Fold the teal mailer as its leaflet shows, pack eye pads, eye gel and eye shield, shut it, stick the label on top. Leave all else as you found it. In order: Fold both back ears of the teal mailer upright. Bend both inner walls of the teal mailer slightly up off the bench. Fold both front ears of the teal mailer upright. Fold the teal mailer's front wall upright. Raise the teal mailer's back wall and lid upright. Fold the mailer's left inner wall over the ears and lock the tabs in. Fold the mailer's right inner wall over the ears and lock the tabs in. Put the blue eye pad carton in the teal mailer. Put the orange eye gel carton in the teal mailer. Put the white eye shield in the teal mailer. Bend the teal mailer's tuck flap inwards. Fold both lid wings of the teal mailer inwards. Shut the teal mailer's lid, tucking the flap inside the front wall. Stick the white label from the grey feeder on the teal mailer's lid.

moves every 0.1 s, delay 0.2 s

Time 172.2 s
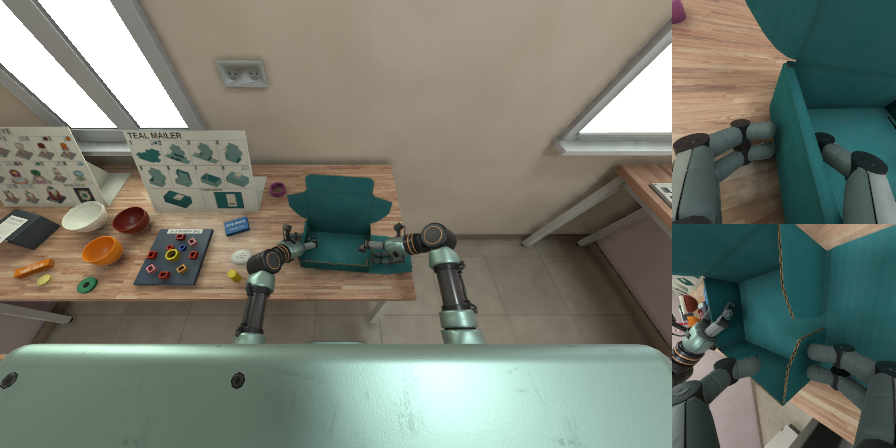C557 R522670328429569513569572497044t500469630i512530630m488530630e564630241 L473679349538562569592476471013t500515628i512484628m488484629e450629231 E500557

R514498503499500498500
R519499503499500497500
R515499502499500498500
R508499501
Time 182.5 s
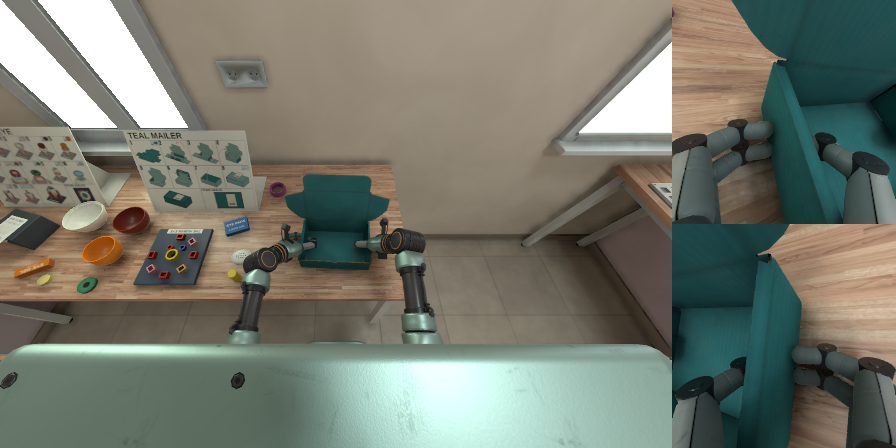C557 R526681343465585540594534510013t500484625i512514627m488514627e545629240 L473679349545560566589472465018t500516628i512481629m488481629e446630233 E500557

Rt500513495i500492498m500491497 Li500504500
Rt500514494i500492497m500490497 Lt500498500i500505500m500505499
Rt500514493i500492497 Lt500498499m500506498
Rt500515492i500491496m500490496 Li500506499
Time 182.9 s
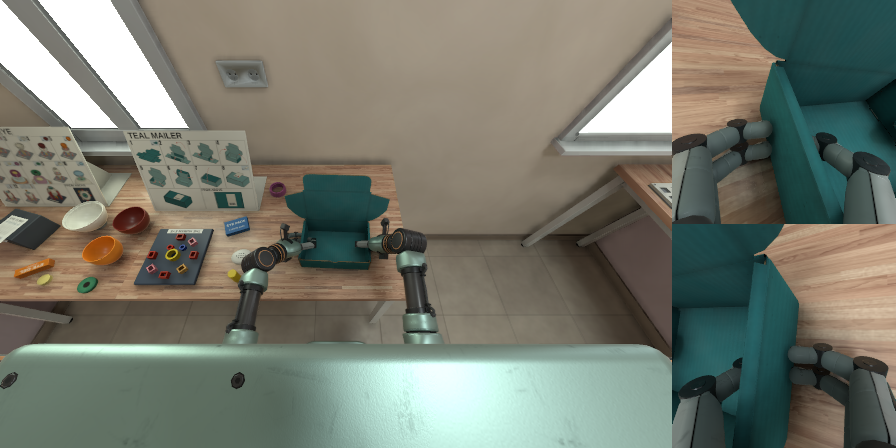C557 R526681342465585540594533510009t500486627i512512628m488512628e546630240 L473679349546559566589471464018t500517629i512481629m488481630e445630233 E500557

Rt500512493i500493496m500492496
R501501504506499502500t500505498i500497499m500497499 Lt500498499m500507497
R501501505514498503500t500500499i500501500m500500499 Li500507498
R501500505519497504500t500500499i500500499m500500501 Lt500498500
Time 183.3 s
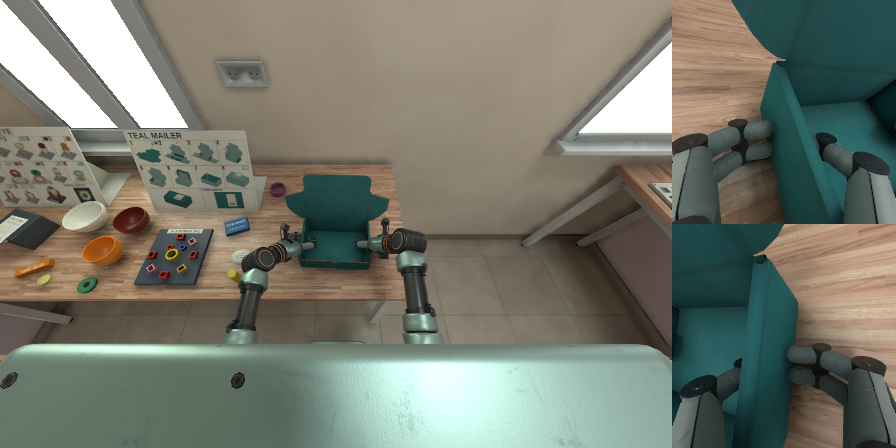C557 R526681343465584542594533511008t500486627i512511628m488511628e546630239 L473679349546560566589471464017t500516628i512481630m488481630e445630233 E500557

R501499506520497504500t500501500i500501500m500500501 Lt500498500m500508497
R501498505519496504500 Li500508498
R500499504519496503500t500503499i500499500 Lt500497499m500508496
R501504502515497502500t500504498m500498499 Li500508497
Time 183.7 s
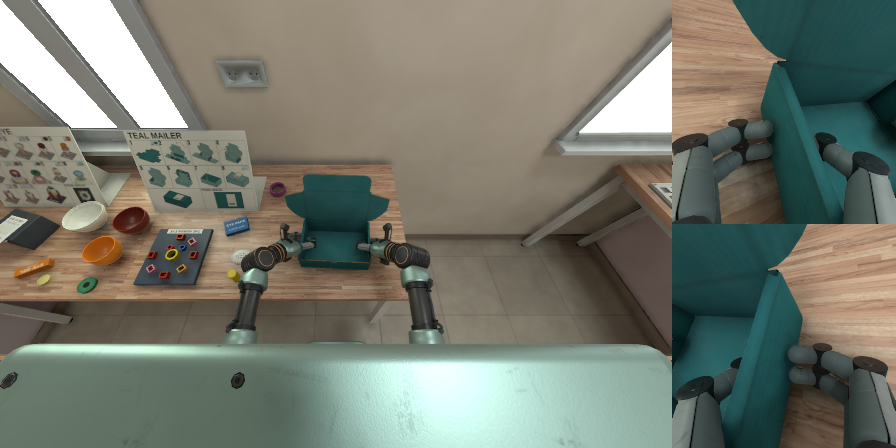C557 R526680345459568561591533524013t500483629i512513628m488513629e549630231 L473679349546560566589471464017t500516628i512482630m488482630e445630233 E500557

R501508500510498501500 Lm500509495
R501512499507498501500t500505497i500497499 Li500508497
R501514498t500506497i500497499m500496498 Li500509497
R501516497t500503500i500501502m500500501 Lt500498500i500509496
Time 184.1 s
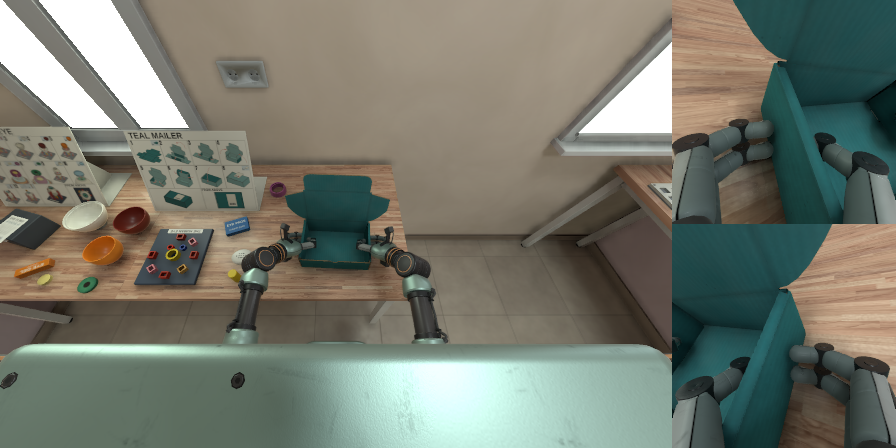C557 R527678347459559569591530528013t500483628i512513629m488514629e550630229 L473679350546559566589471464015t500515627i512482630m488483629e446630234 E500557

R501517497i500501501 Lm500509496
R500517497t500505499i500499501m500499501
R500518497t500507498i500498499m500497499
Rt500506498m500497499 Li500508495
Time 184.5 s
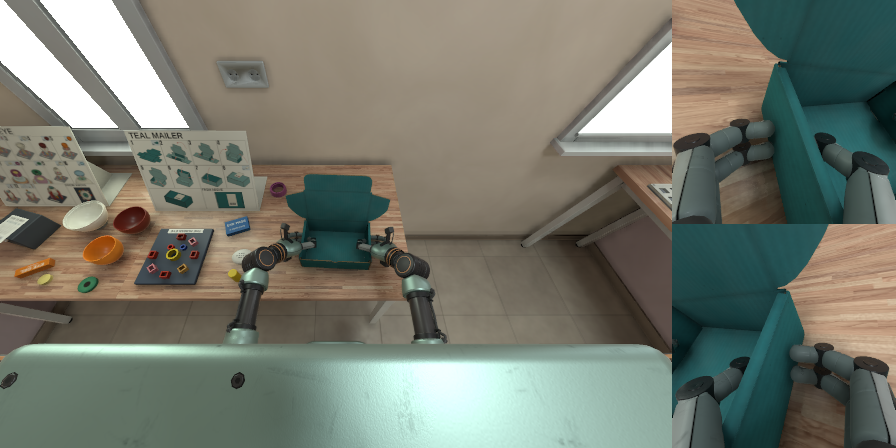C557 R527679347460560570591531526013t500483629i512513630m488514630e550630230 L473679350546559566589471464015t500515628i512483630m488483629e446630234 E500557

Rt500505498m500498499
Rt500504499i500499500
Rm500498500 Li500508495
Rt500503499 Lt500498500i500508495
Rt500501500m500499500
R500520498t500499500i500501500m500501500 Lm500508496
hold
R500521497
hold
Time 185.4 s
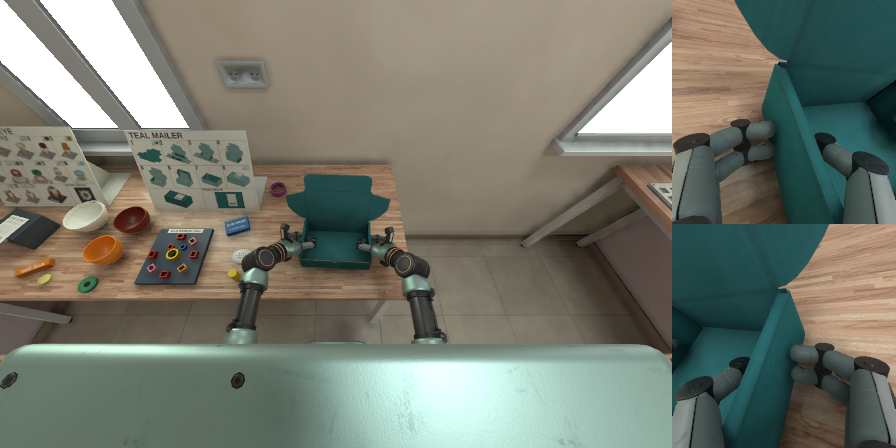C557 R527679348460560569591531527017t500481629i512514630m488515630e550630230 L473679350546559566589471464014t500515628i512484628m488484629e446630235 E500557

hold
R501516497t500502500i500496501m500496501
R501511497
R500506498i500499501m500496501
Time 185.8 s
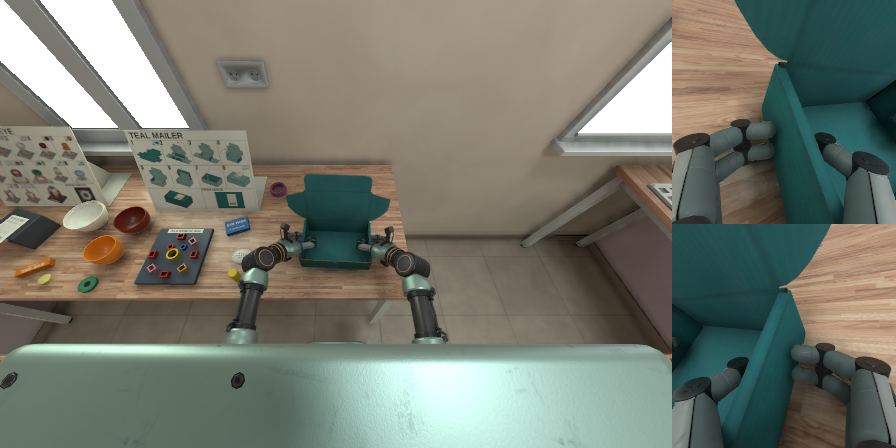C557 R527679347459560568591531527017t500480629i512514630m488514630e551630230 L473679350547559566589471464014t500516628i512484628m488484629e446630235 E500557

R499502498t500506499i500498499m500499499
R499501499t500512495i500493496m500494496 Li500507497
R499501499t500517491i500488492m500488492
R499501499t500516490i500486491m500486491 Lt500498500
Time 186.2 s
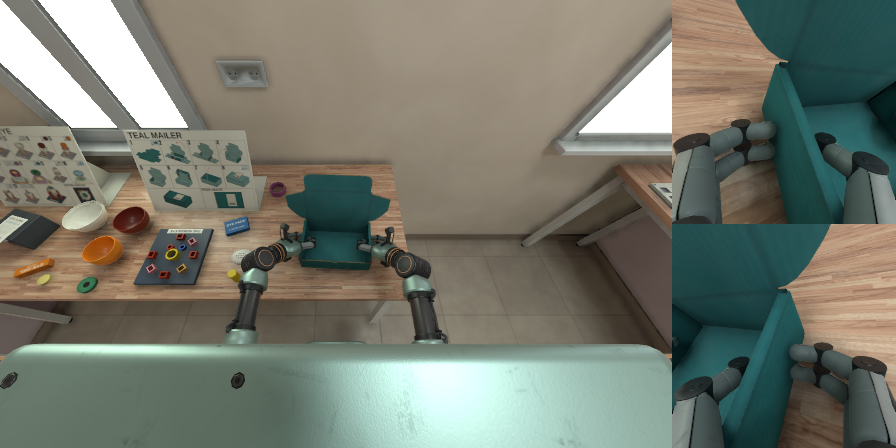C557 R527678346459560569591530528014t500483629i512514631m488514631e550630228 L473679349546559566589471464014t500516628i512484628m488484628e445630233 E500557

Rt500513493 Li500506498m500507497
Rm500487494
Rt500512492i500487493m500488494
Rm500488495
R499506499t500510493i500488494m500489495
R499509499t500509494i500489495m500490496
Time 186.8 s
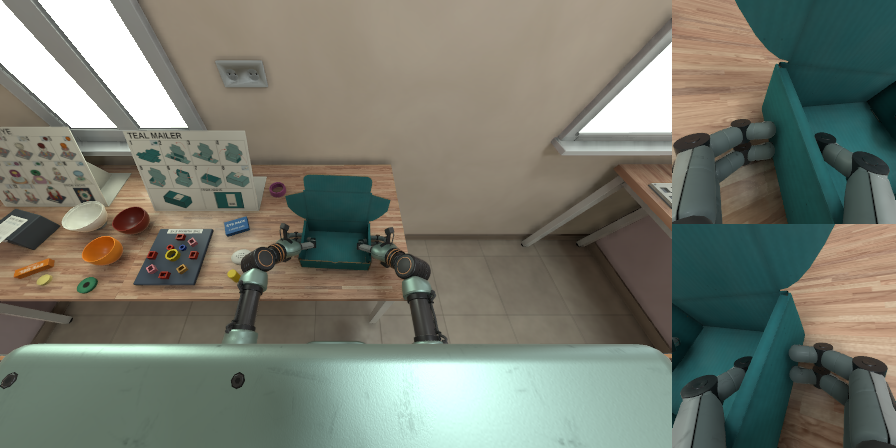C557 R527678346460559570592529528010t500486628i512513630m488513629e549629227 L473679349546559566589471464014t500516628i512484628m488484628e445630233 E500557

R499513499i500490495m500491496 Li500506498
R499516499i500491496m500492497 Lm500507497
R499518498i500492496
R499519498i500492496
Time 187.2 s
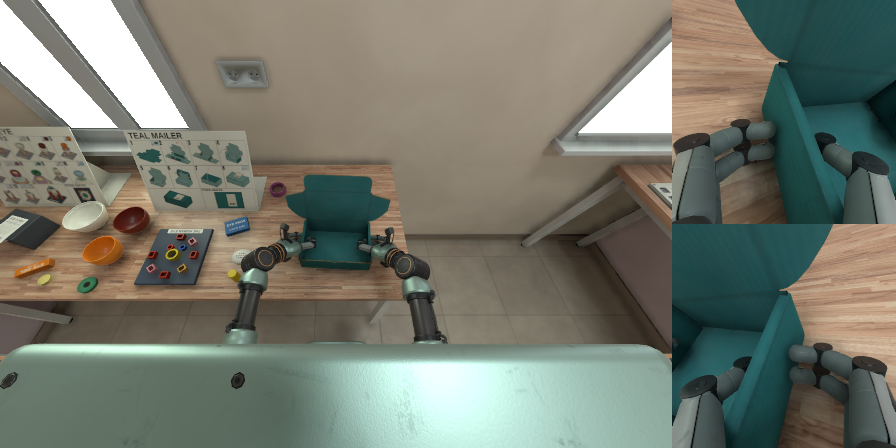C557 R527678347460559571592529527010t500486628i512512629m488512628e550630229 L473679350547559566588471464014t500516629i512484628m488484629e445630234 E500557

R499519498
Li500505499m500506497
Rt500511494i500492497m500491497
hold
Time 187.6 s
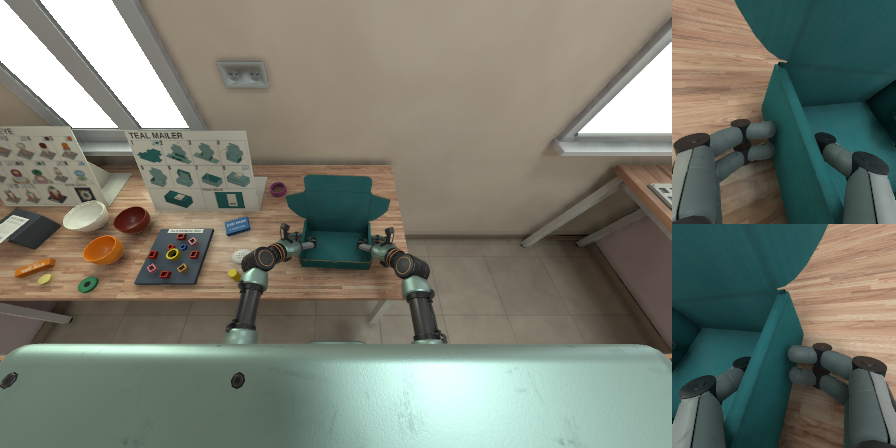C557 R527678348461559570592530526009t500485628i512512628m488512628e550630229 L473679350547559566588471464015t500516629i512484628m488484629e446630234 E500557

Rt500508495i500493498m500493498
R499519498t500503498i500498499m500498499
R499520498t500499500i500501500m500501500
R499521497
Rt500501500
hold
R500519498i500499500m500499500
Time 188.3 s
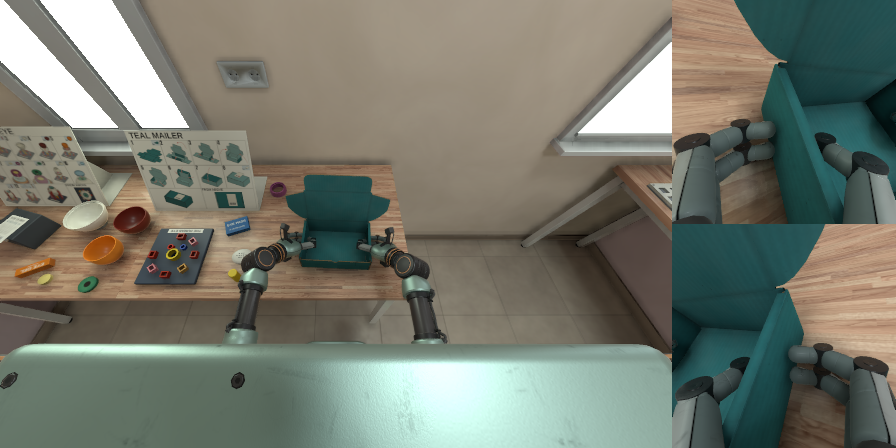C557 R527679348460559570591531526014t500482628i512513628m488513628e550630230 L473679350547559566588471464014t500516629i512484629m488484629e446630234 E500557

hold
Rt500504499
R500518498t500499500i500504501m500504501 Lt500500499i500502499m500503497
R500511498t500489501i500516502m500516502 L501506500t500513501i500491501m500493499
R500504498t500484502i500519502m500518502 L501505500t500518502i500487501m500489499
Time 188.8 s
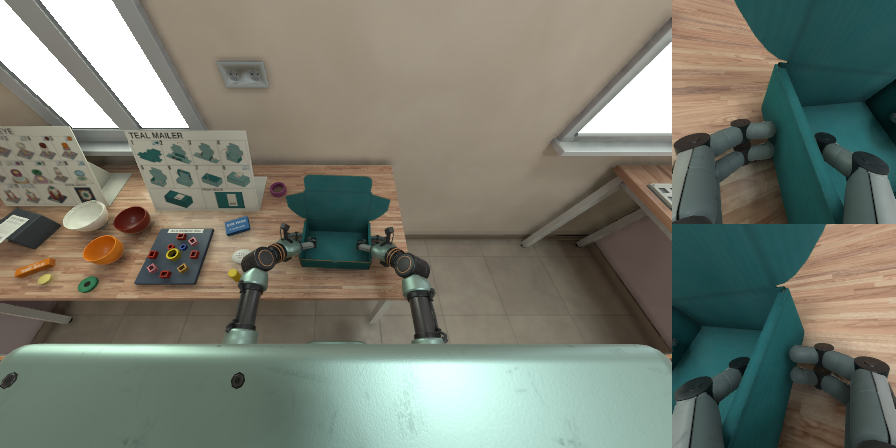C557 R527679348460560569591531527015t500482628i512513628m488514628e551630230 L473679350547559566588471464015t500516628i512484629m488484629e446630234 E500557

R499499498t500485502i500513501m500513501 L500502499t500518503i500486502m500487501
R499495498t500490502m500505501 L500497498t500512501i500492501m500491502
R499493498i500501500 L500495498t500506501m500495503
R499491498 L499492499t500501501m500498502
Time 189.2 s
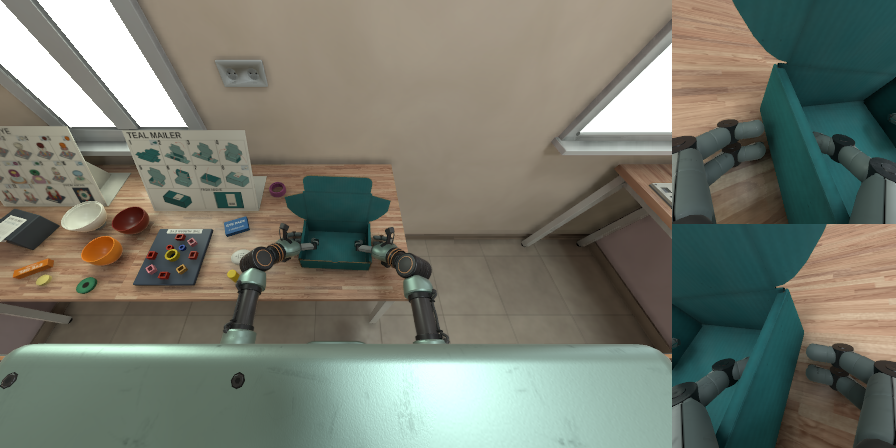C557 R527678345458559569591530529048t500464631i512530630m488530630e551629227 L473678348549559565587470461047t500536631i512471630m488472629e444630232 E500557

R500483498501498501500t500504498 L498483498501501499500t500497500
R501474497500498502500t500506498 L497473498500502498500t500494498
R502466497499498502500 L496466498499502498500
R503463497498498502500t500503500 L495462497498502498500t500496499
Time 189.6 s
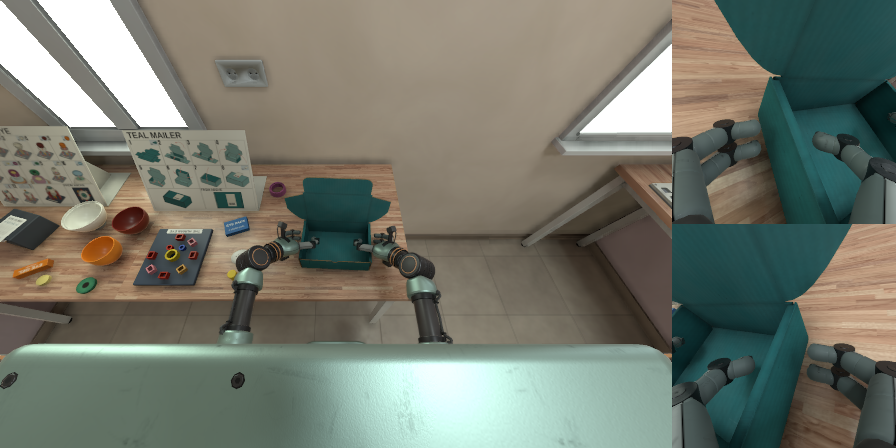C557 R527671345455557569589531532047t500465630i512530630m488530631e552629226 L472672348551557564586469459047t500535631i512470630m488470631e443630231 E500557

R502469498499498502500t500502500 L496469497498502498500
R501479498 L497479499t500499500
R500490499500499501500 L499489500
R500497499
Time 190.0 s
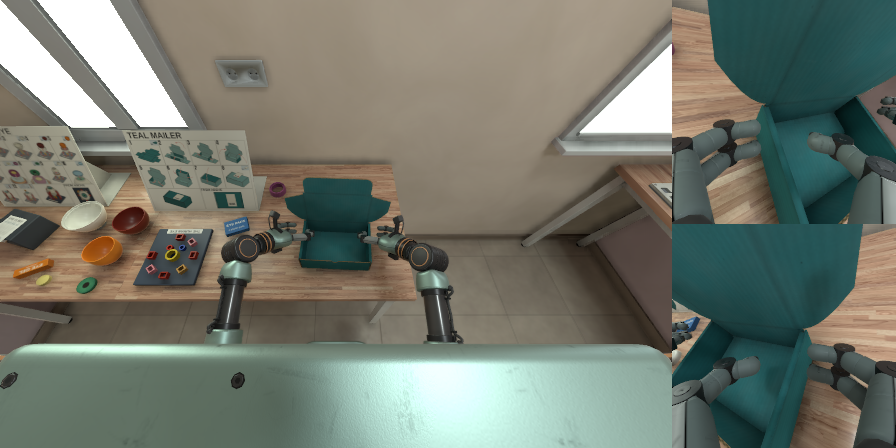C557 R528659344452557567588534534044t500469629i512530630m488530631e554630226 L471659347554557561584466458044t500531630i512470630m488470631e439630232 E500557

hold
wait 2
L500500498
R501500499 L500500497
hold
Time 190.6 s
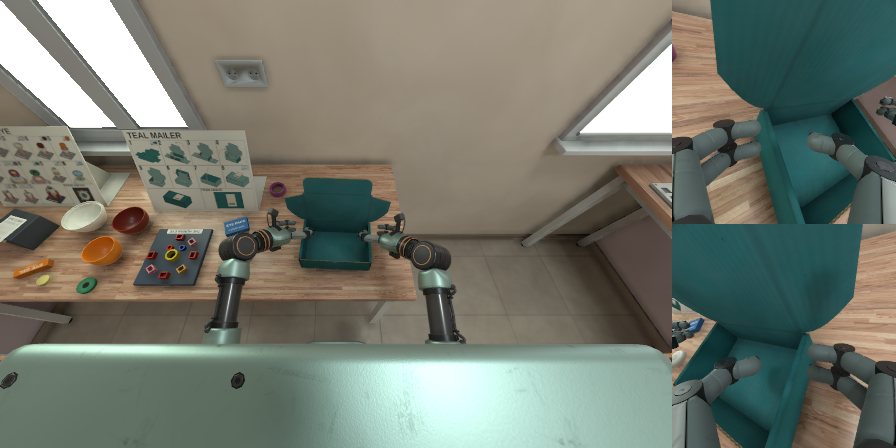C557 R527658344452557566588534534044t500469629i512530630m488530631e555630226 L471658347554557561584466458044t500531630i512470630m488470631e439630232 E500557

R501500499
L500499499
hold
Li500500501
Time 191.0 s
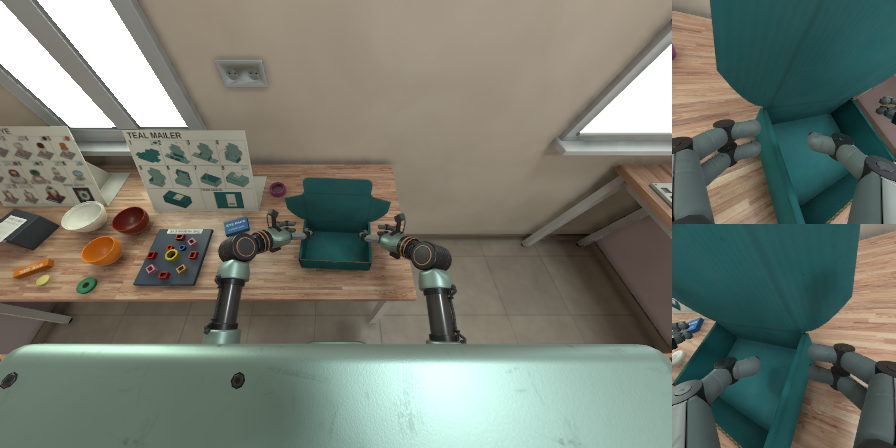C557 R528658344452557566588534534044t500469629i512530630m488530631e555630226 L471658347554557561584466458044t500531630i512470630m488470631e439630231 E500557

Lt500505506i500495506m500495506
Lt500514513i500481514m500481514
Lt500534516i500466516m500466516
Lt500533510i500464509m500464509
Lt500527502
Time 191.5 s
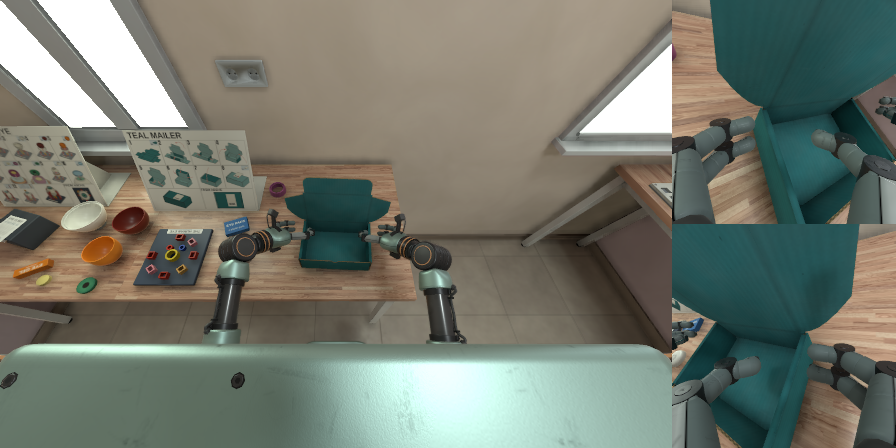C557 R528658344452557566588534534044t500469629i512530630m488530631e555630226 L471658347554557561584466458079t500547643i512451644m488450644e439630231 E500557

Lt500514499i500489499m500489499
hold
hold
hold
Rt500495506i500505506m500505506
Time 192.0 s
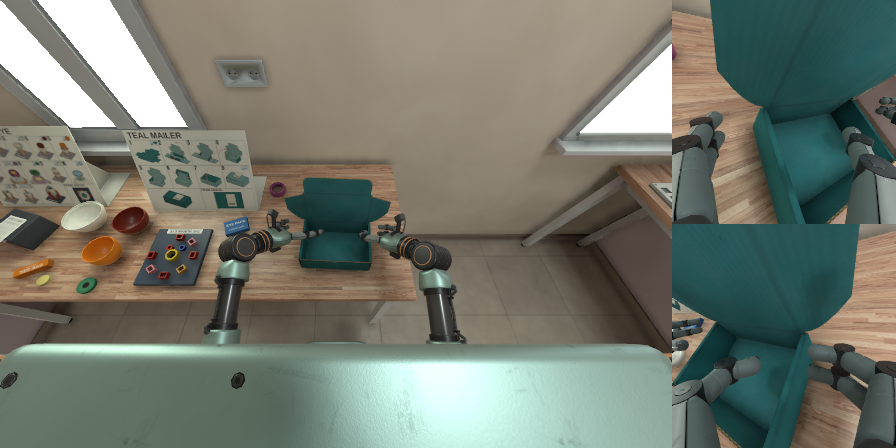C557 R528658344452557566588534534044t500469629i512530630m488530631e555630226 L471658347554557561584466458126t500575646i512426646m488426646e439630231 E500557

Rt500486513i500519514m500519514
Rt500466516i500534516m500534516
Rt500467511i500536510m500536509
Rt500473503
Rt500486498i500511499m500511499
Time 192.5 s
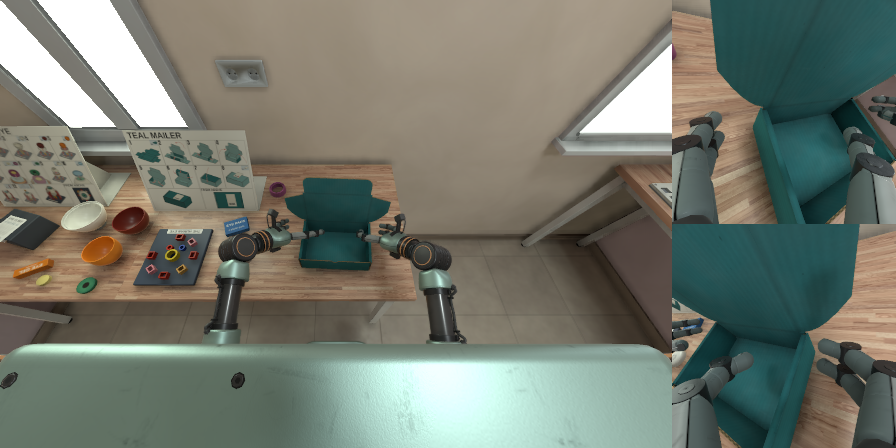C557 R528658344452557566588534534094t500445646i512557646m488557647e555630226 L471658347554557561584466458126t500575646i512426646m488426646e439630231 E500557

hold
hold
R508496497496508501500t500504500i500496500m500495500 L500494495t500496500i500505500m500505500
R518492494491516501500t500513500i500488500m500487500 L500487490t500488500i500513500m500513500
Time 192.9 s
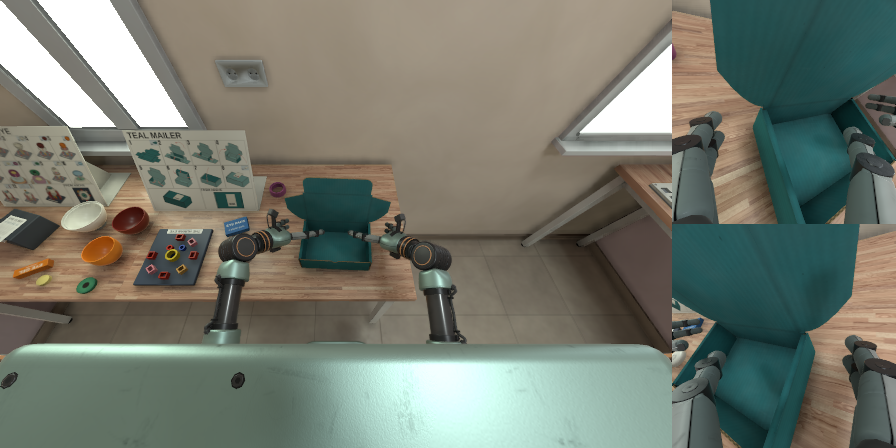C557 R528658344452557566588534534126t500426645i512574647m488574646e555630226 L471658347554557561584466458126t500575646i512426646m488426646e439630231 E500557

R528488491487525502500t500513500i500488500m500488500 L500478482i500512500m500512500
R536485490483533502500t500510500i500489500m500489500 L500472476t500490500i500512500m500511500
R539483490482536503500t500506500i500489500m500489500 L500475480t500493500i500512500m500512500
R541483491481537503500t500505500i500489500m500488500 L500483487t500494500i500512500m500512500
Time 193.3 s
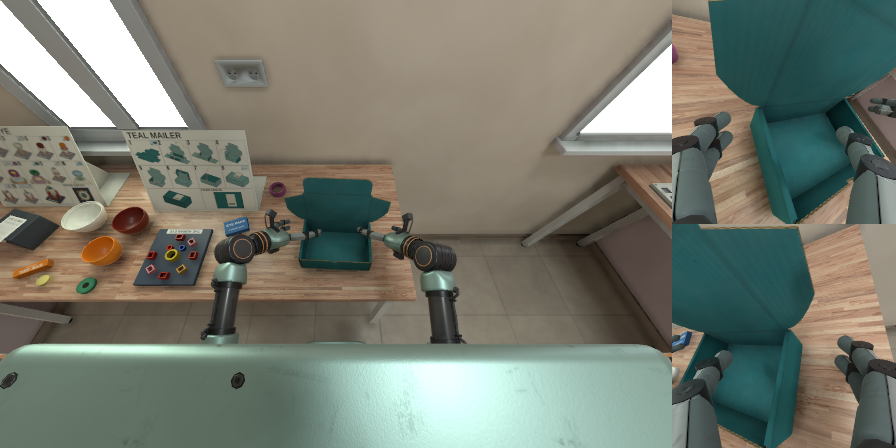C557 R537655341469566568592539504107t500438645i512562647m488561647e552629223 L471652341554557561584466458108t500564646i512438647m488438647e438630226 E500557

R541484492481537503500t500505500i500489500m500489500 L500492494t500494499i500512500m500512500
R541483493481537502500t500506500i500490500m500496500 Lt500493499i500512500m500512500
R541483493481537502500t500507500i500496500m500495500 L500499499t500492500i500512500m500512500
R541484492481536502500t500508500i500496500m500496500 Lt500492500i500512500m500512500
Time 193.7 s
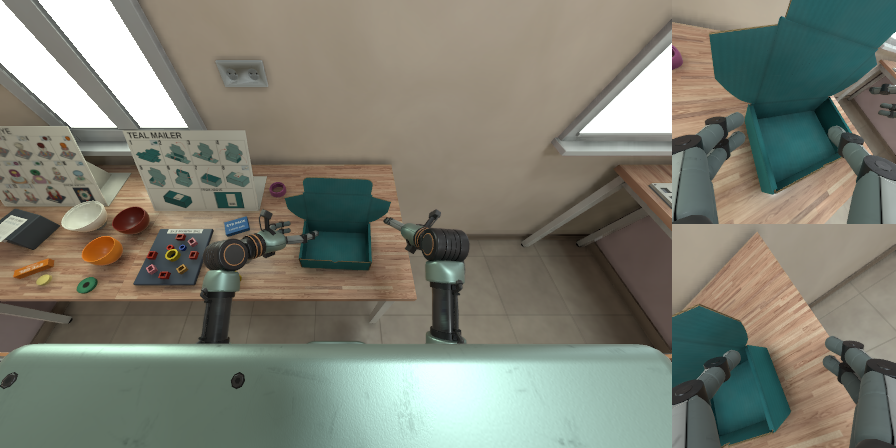C557 R555649338499583556577537447087t500444646i512549647m488548647e552630234 L471646337554557561584466458086t500556646i512453647m488452647e438629223 E500557

R534486493484530502500t500499500m500497500 Lt500491500i500512500m500512500
R525490495488522502500t500509500i500489499m500490499 Lt500491500i500505500m500505500
R514494497493512501500t500503500i500499500m500499500 Lt500491500i500505500m500505500
Rt500504500 Lt500489500m500503500
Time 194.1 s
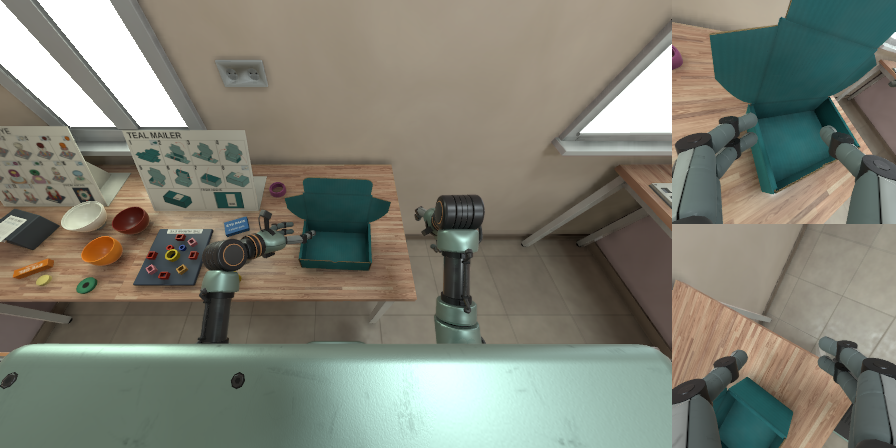C557 R570643334517594530542521412078t500450646i512544647m488545647e563629250 L471646337554557561584466458062t500546646i512467647m488466647e438629223 E500557

Lt500499500i500501500m500501500
Lt500493499i500508499m500508499
Lt500496500i500501500m500501500
Lt500495500
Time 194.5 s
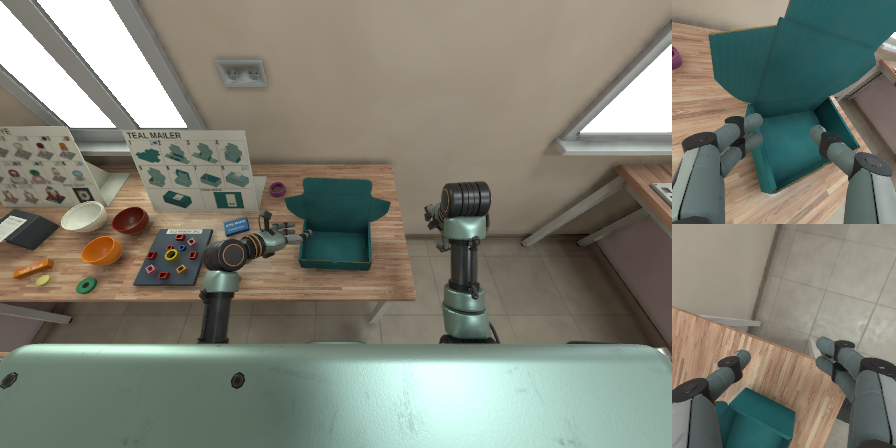C557 R573642334518595525536518408072t500454646i512543647m488543647e565629252 L471646336554557561584466458051t500537646i512469647m488469647e438629223 E500557

Lt500495499i500502499m500502499 B500502500
Lt500498500i500498500m500499500 B500507500
B499515500
B498524500
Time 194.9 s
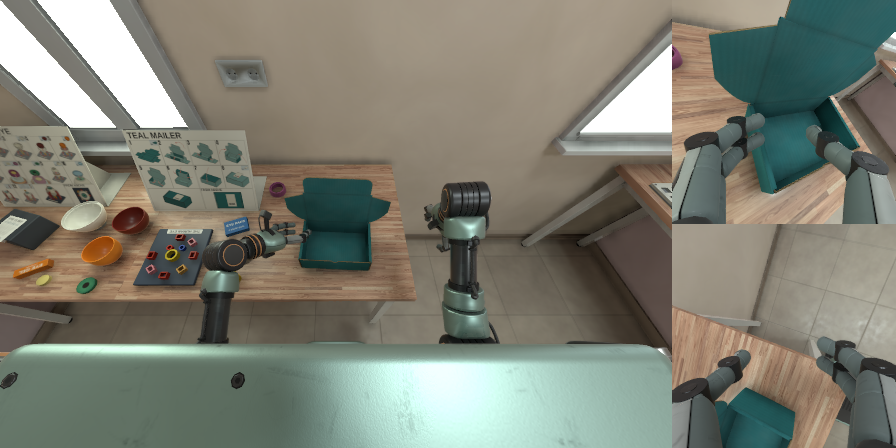C557 R572643334518595525536518408072t500454646i512543647m488544647e564629252 L470646336554557561584466458042t500531645i512472646m488472646e437629223 E500557

B497533500
B497540500
B497546500
B497552500
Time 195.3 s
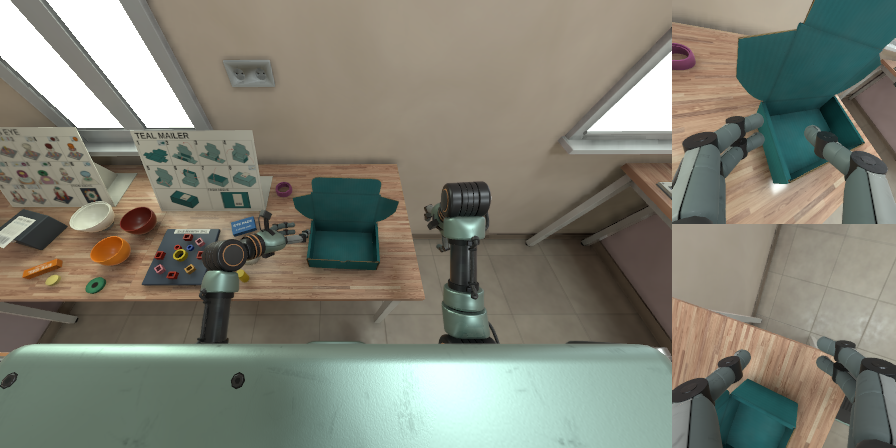C557 R572643334518595525536518408072t500454646i512543647m488544647e561629251 L470646336554557561584466458043t500531645i512470646m488471647e435629223 E500557

B496557500
B496562500
B496567500
B496569499
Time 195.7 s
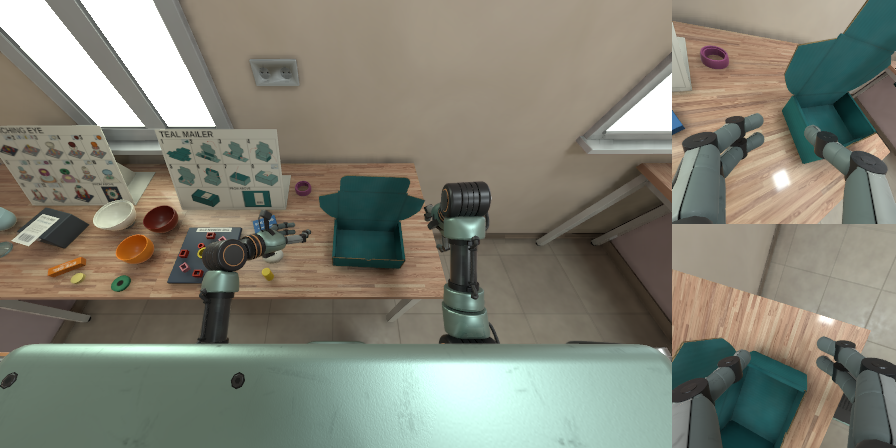C557 R572643334518595525536518408072t500454646i512543647m488544647e560629251 L470646336554557561584466458044t500531645i512470646m488471647e433629222 E500557

R499499499500501500500 B495572499
B495572500
B495572500
B495572500
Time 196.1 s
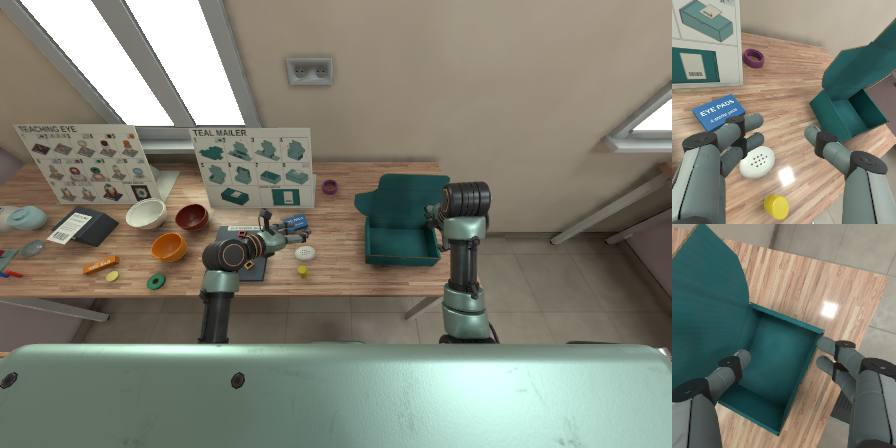C557 R573643334518595525535518408072t500454646i512543647m488544647e561629251 L471646336554557561584466458044t500531645i512470646m488471647e434629222 E500557

B495570500
B495568500
B496566500
B496562500
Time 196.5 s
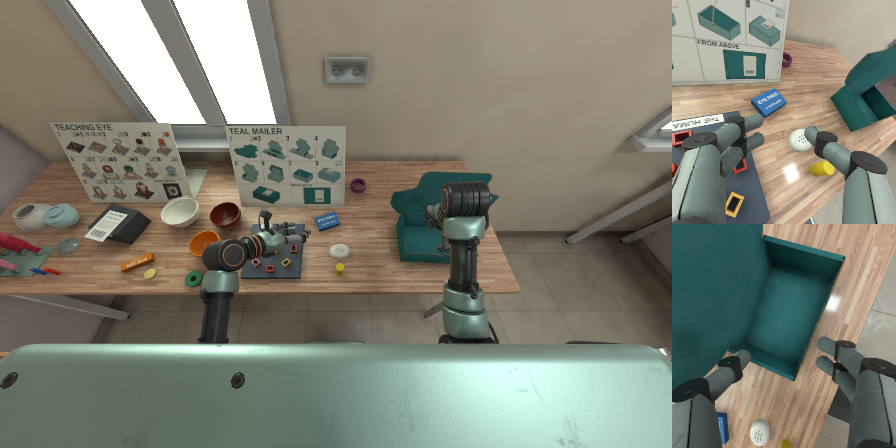C557 R573642334518595525535518408072t500454646i512543647m488544647e561629252 L471646337554557561584466458044t500531645i512470646m488471647e435629223 E500557

B496557500
B497549500
B497544500
B498535500
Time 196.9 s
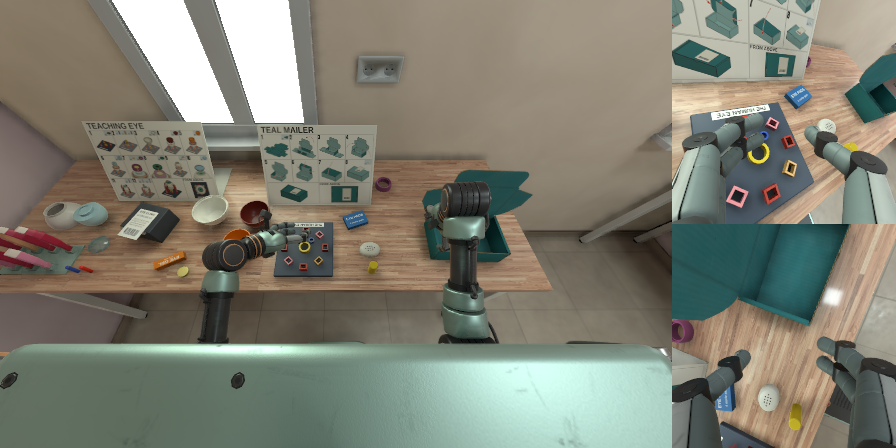C557 R573642334519595525535518408072t500454646i512543647m488544647e563629252 L471646337555557561584465458044t500531645i512470646m488471647e436629223 E500557

B498528500
B499521500
B499513500
hold
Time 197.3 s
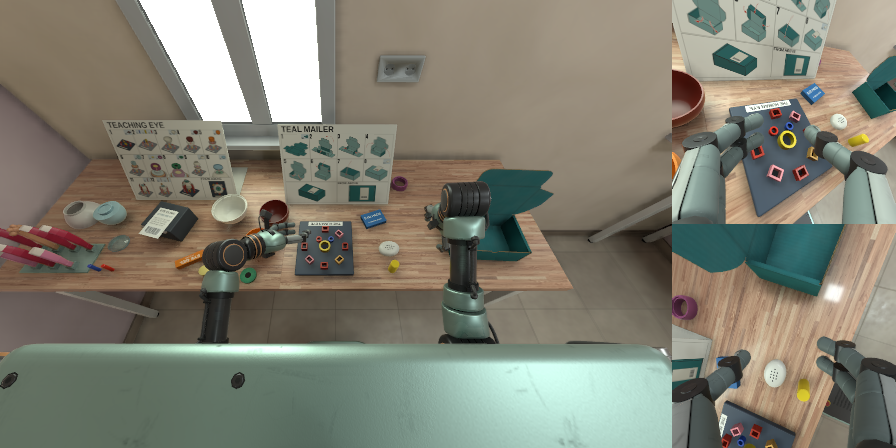C557 R573642334518595525535518408072t500454646i512543647m488544647e564629252 L471646337555557561584465458044t500531645i512470646m488471647e438629223 E500557

hold
hold
hold
hold
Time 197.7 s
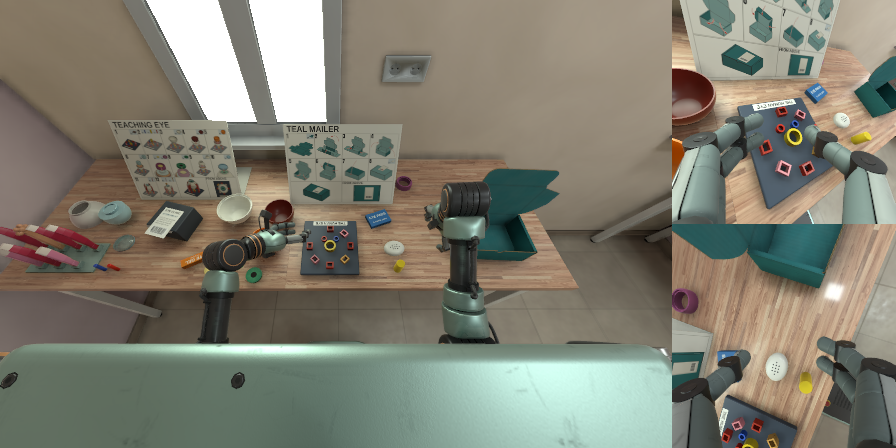C557 R573643334518595525535518408072t500454646i512543647m488544647e565629252 L471646337554557561584466458044t500531645i512470646m488471647e438629223 E500557

hold
hold
hold
R500500500
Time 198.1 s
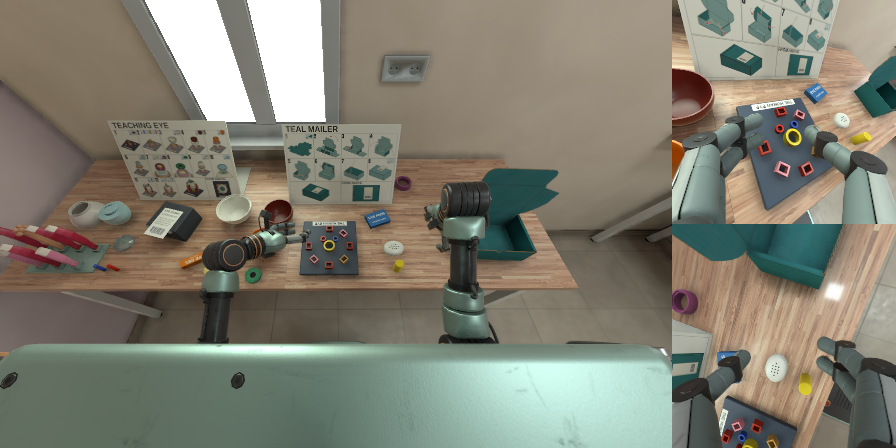C557 R573642334518595525535518408072t500454646i512543647m488544647e565629252 L471646337554557561584466458044t500531645i512470646m488471647e438629223 E500557

R494501506499500500500
R487503514498500500500
R479507524496500501500
R473510532495500501500
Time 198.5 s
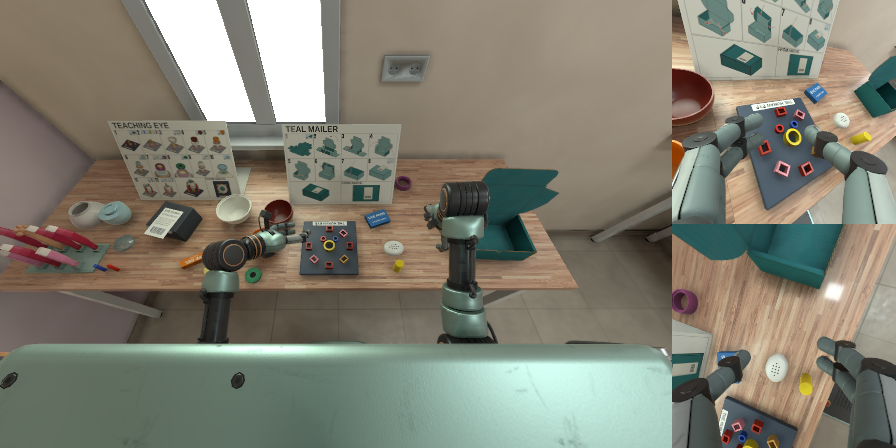C557 R571643336518595524535517408072t500454646i512543647m488544647e559628255 L470646337554557561584466458044t500531645i512470646m488471647e438629223 E500557

R470510536494500501500
R469510536494500500500
R469510537494499501500
R470510536495499501500
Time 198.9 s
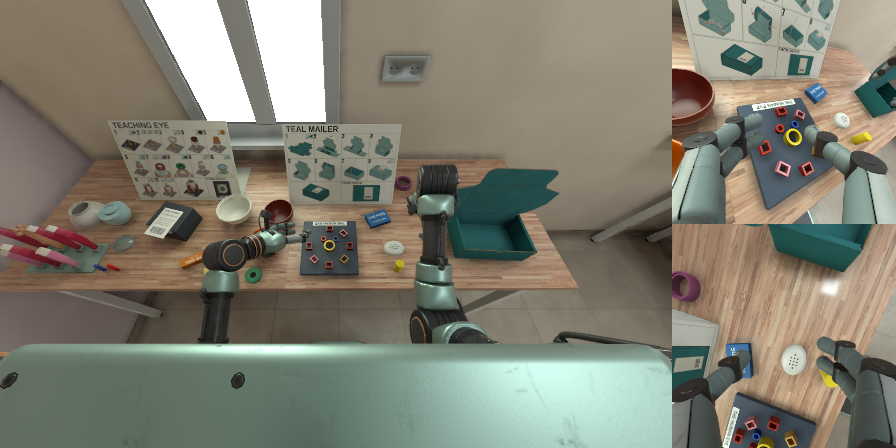C557 R560648349517597516535509407072t500454646i512543647m488544647e547622270 L471646336554557561584466458044t500531645i512470646m488471647e438629223 E500557

R469510536495500501500
R471510534495500501500
R477508527496500501500
R485506518498500501500
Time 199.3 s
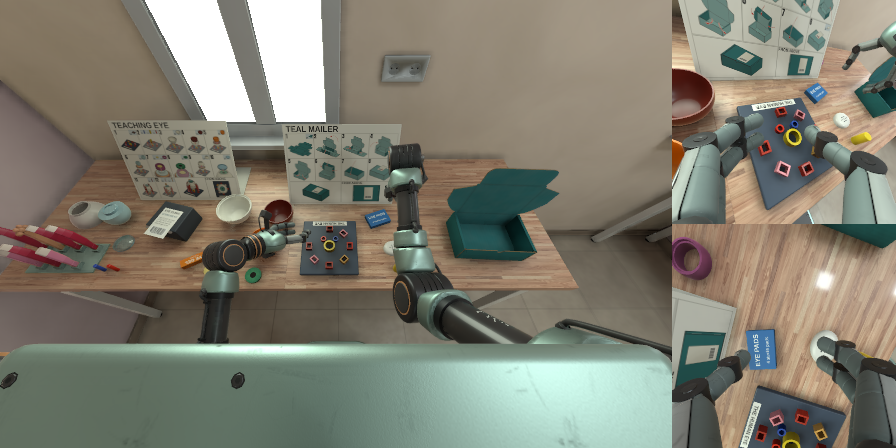C557 R546653365516598507535501406072t500454646i512543647m488544647e541612285 L471646336554557561584466458044t500531645i512470646m488471647e438629223 E500557

R492503508499500501500
hold
hold
hold
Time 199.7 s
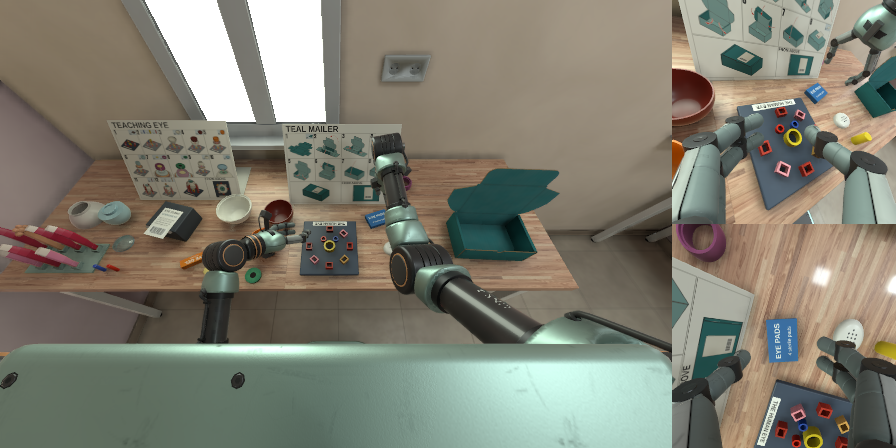C557 R541655372515599503535498406072t500454646i512543647m488544647e541606291 L471646336554557561584466458044t500531645i512470646m488471647e438629222 E500557

hold
hold
R501498499
hold
hold
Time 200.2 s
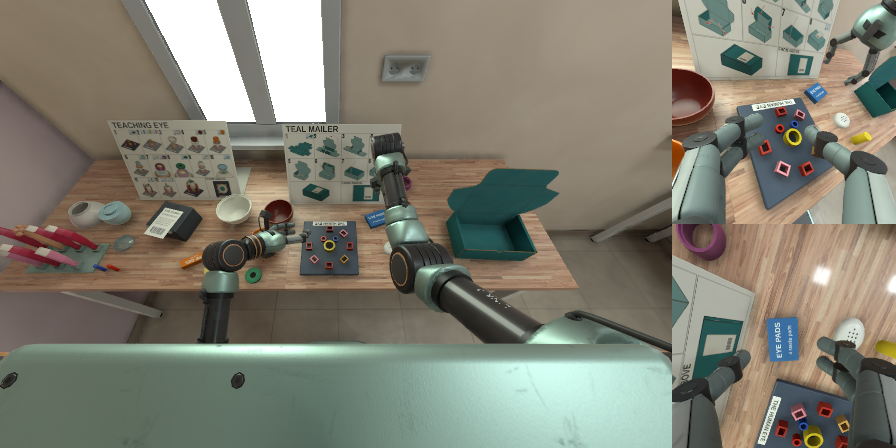C557 R541655372515599504535498407072t500454646i512543647m488544647e541606291 L471646336554557561584466458044t500531645i512470646m488471647e438629222 E500557

hold
R500510499
R500522499
R499535498
R499542498
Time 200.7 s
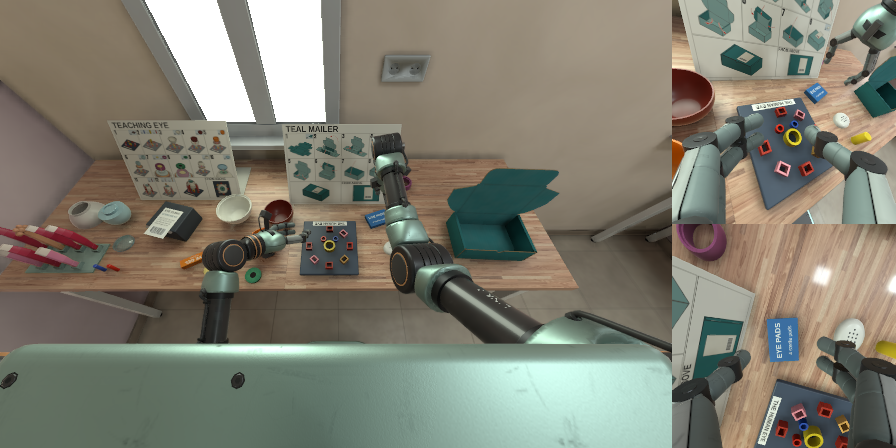C557 R541658372515599504535498407072t500454646i512543647m488544647e541607291 L471646336554557561584466458044t500531645i512470646m488471647e438629222 E500557

R499541498
R500531499
R500522499
R500514499
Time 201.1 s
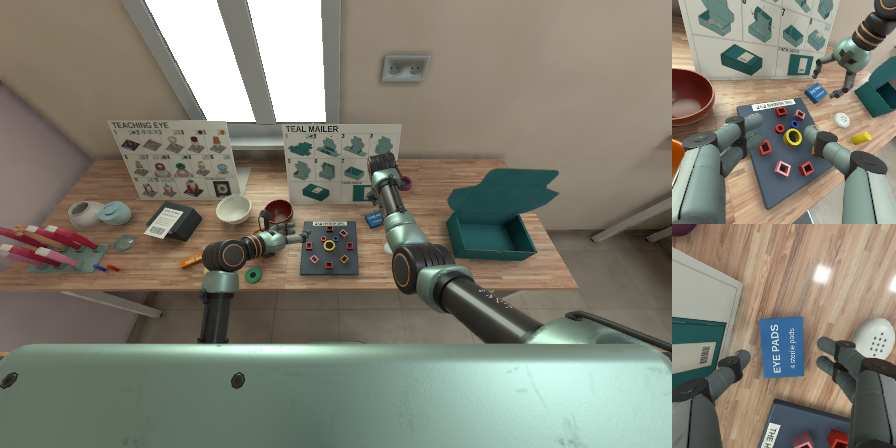C557 R540674372515599503535498406072t500454646i512544647m488544647e543607291 L471646336554557561584466458044t500531645i512470646m488471647e438629222 E500557

R500507499
hold
R500499499
hold
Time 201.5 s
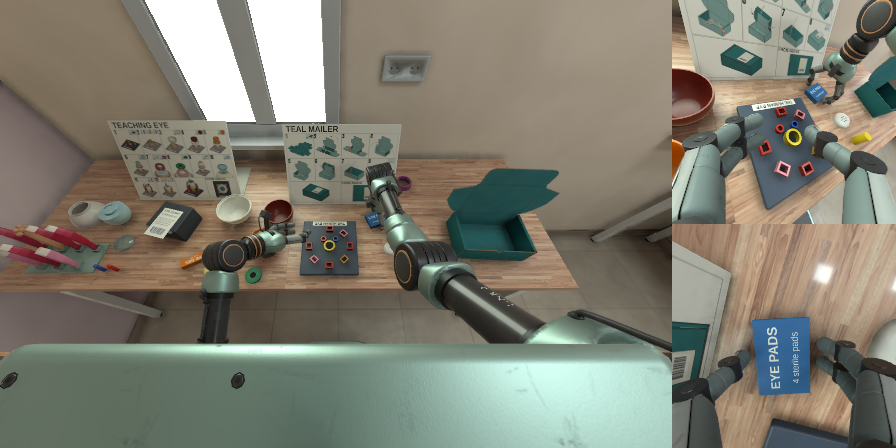C557 R540680372515599504535498406072t500454646i512544647m488544647e543606292 L471646336554557561584466458044t500531645i512470646m488471647e438629222 E500557

Rt500503500i500496500m500496500
Rt500504500i500495500m500495500
Rt500504500m500495500
Rt500504500i500495500m500495500
Rt500505500i500495500m500495500
Rt500505500i500495500m500495500
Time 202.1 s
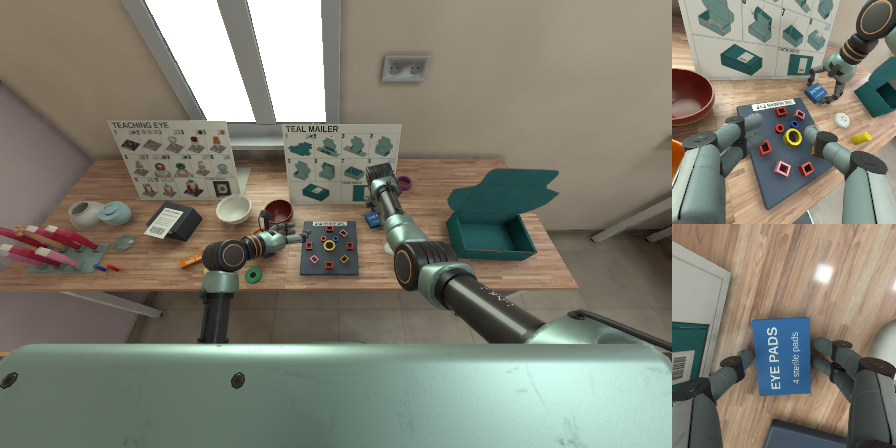C557 R540680372515599504535498406064t500458646i512539647m488539647e543606292 L471646336554557561584466458044t500531645i512470646m488471647e438629222 E500557

Rt500505500i500495500m500495500
Rt500501500i500495500m500495500
Rt500502499i500499499m500499499
Rt500506499i500497499m500497499
Ri500498499m500498499
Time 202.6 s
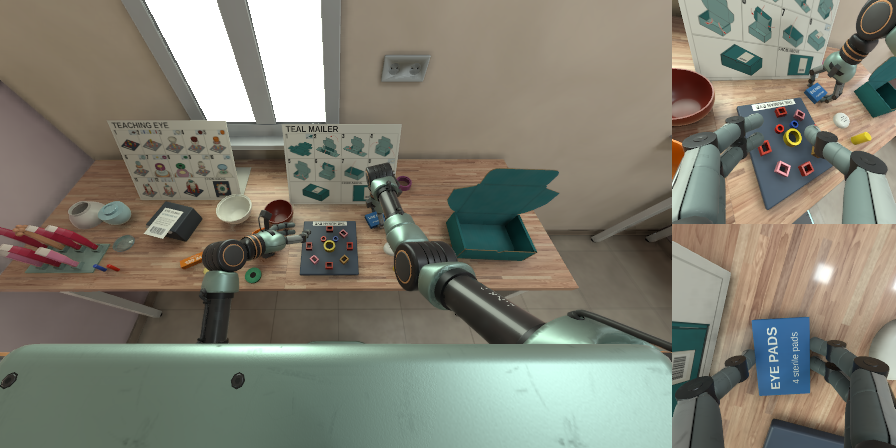C557 R540680372515599504535498406055t500461646i512534647m488534647e543606292 L471646336554557561584466458044t500531645i512470646m488471647e438629222 E500557

Ri500497500m500497500
hold
Ri500496500
Rt500504499
hold
